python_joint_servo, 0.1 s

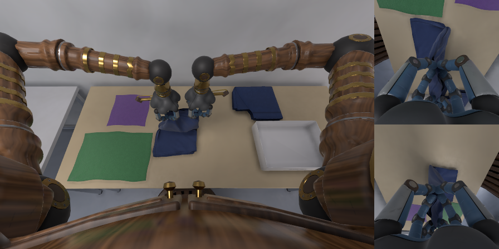R joints 37 86 -104 126 78 -81 -48, 506 -70 1056, 0 0 -100, -74 67 0, 8, tips 0 -15 174, 9 -4 171, 0 13 173, -13 -1 172. L joints 37 90 -107 127 79 -77 -40, 498 78 1054, 0 0 -100, 66 75 0, 8, tips 0 14 173, 11 1 173, 0 -14 173, -10 5 172. Torso joints 479. Base. Camera 102 -2 1704, 47 -1 -89, -3 -100 0
right.servo_j([0.648, 1.496, -1.817, 2.192, 1.362, -1.411, -0.838])
right.gripper.move(0.008)
right.move_thumb(0.000, -0.015, 0.174)
right.move_index(0.009, -0.004, 0.171)
right.move_middle(0.000, 0.013, 0.173)
right.move_ring(-0.013, -0.001, 0.172)
left.servo_j([0.648, 1.564, -1.869, 2.221, 1.372, -1.340, -0.697])
left.gripper.move(0.008)
left.move_thumb(0.000, 0.014, 0.173)
left.move_index(0.011, 0.001, 0.173)
left.move_middle(0.000, -0.014, 0.173)
left.move_ring(-0.010, 0.005, 0.172)
torso.move(0.479)
base.move(0.000, 0.000, 0.000)

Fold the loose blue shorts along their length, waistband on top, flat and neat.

right.servo_j([0.659, 1.480, -1.851, 2.267, 1.323, -1.414, -0.769])
right.gripper.move(0.000)
right.move_thumb(0.000, 0.003, 0.161)
right.move_index(-0.013, 0.000, 0.154)
right.move_middle(0.000, -0.014, 0.153)
right.move_ring(0.014, 0.000, 0.153)
left.servo_j([0.646, 1.543, -1.899, 2.294, 1.326, -1.347, -0.616])
left.gripper.move(0.000)
left.move_thumb(0.000, -0.002, 0.162)
left.move_index(-0.015, 0.000, 0.152)
left.move_middle(0.000, 0.015, 0.152)
left.move_ring(0.016, 0.000, 0.152)
torso.move(0.480)
